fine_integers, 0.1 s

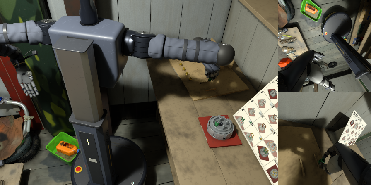R 339 -555 901, 1 0 -100, -35 -94 0, 5, tips 16 32 124, 16 60 125, 7 45 63, -10 43 56, -22 41 51. L 11 376 912, -63 -77 -9, -1 -11 99, 96, tips 15 12 123, 21 -106 124, 4 -106 125, -13 -107 122, -28 -104 102. Base. Camera -802 -437 1798, 70 19 -69, 25 -97 -1
33903,-55466,90081,30909,-5542,92,495,1603,3241,12385,1629,5958,12530,683,4514,6293,-1039,4303,5581,-2187,4140,5099,1130,37627,91184,16101,-5167,-5583,9600,1507,1202,12308,2107,-10568,12423,399,-10621,12529,-1252,-10690,12154,-2813,-10438,10222,0,0,0

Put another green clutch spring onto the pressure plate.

28968,-56744,90673,30554,-7570,32,0,1725,4214,12096,1781,5035,12198,682,4514,6282,-1061,4337,5554,-2121,4062,5118,1141,37632,91180,16099,-5166,-5580,9600,1507,1202,12308,2107,-10568,12423,399,-10621,12530,-1252,-10690,12154,-2813,-10438,10222,4,-1,1
